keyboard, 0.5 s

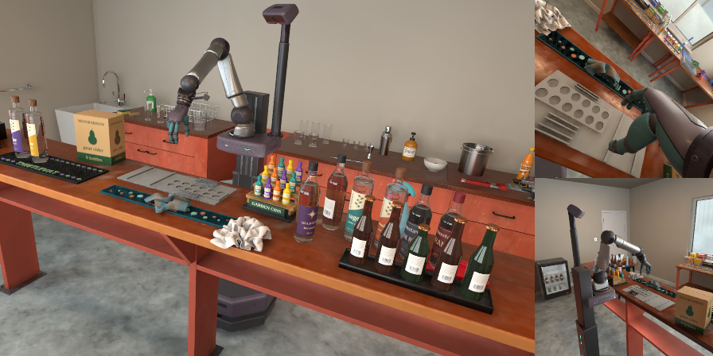R -340 448 1599, 6 99 13, -39 14 -91, 74, tips 15 2 125, 24 91 126, 7 91 125, -10 40 66, -21 39 59. Base. Camera 674, 3 35 93, 100 -9 0

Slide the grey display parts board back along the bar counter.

esc
